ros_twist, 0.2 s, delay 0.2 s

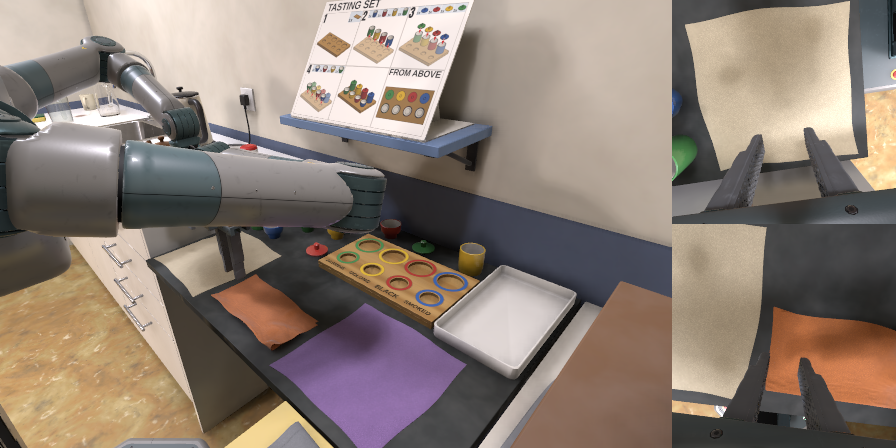R 416 -12 838, 0 -1 -100, 1 -100 1, 36. L 451 210 878, -1 0 -100, -100 0 1, 50. Base. Camera 83 -745 1331, 59 67 -45, 73 -68 -4

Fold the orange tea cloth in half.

right_twist: {linear: {x: 0.001, y: -0.007, z: -0.074}, angular: {x: -0.03, y: -0.03, z: 0.00}}
right_gripper: {position: 0.036}
left_twist: {linear: {x: 0.000, y: 0.000, z: 0.000}, angular: {x: 0.00, y: 0.00, z: 0.00}}
left_gripper: {position: 0.050}
cmd_vel: {linear: {x: 0.000, y: 0.000}, angular: {z: 0.00}}
